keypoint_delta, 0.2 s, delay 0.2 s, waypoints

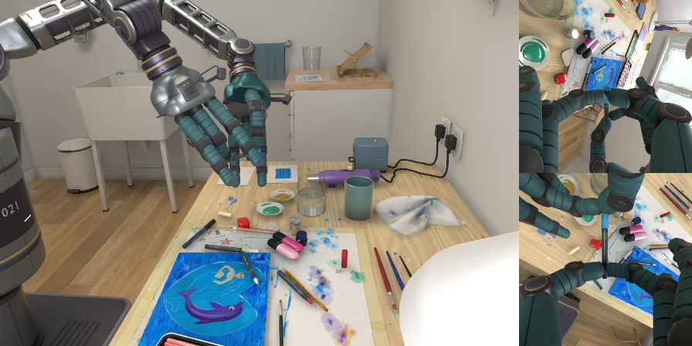R -107 332 876, 43 90 -4, 45 -25 -86, 2, tips 0 -17 208, 37 124 232, 0 13 211, -37 125 232. L -24 324 925, 10 57 -82, 19 -82 -54, 3, tips 0 19 209, 37 -135 229, 0 -12 210, -37 -124 232. Camera 514, -2 38 92, 100 4 0

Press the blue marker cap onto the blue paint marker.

R502499501504498498500501505t500511493i500500500m500483490r500499500 L498501498495503501497496496t500487492i500493495m500519489r500499500
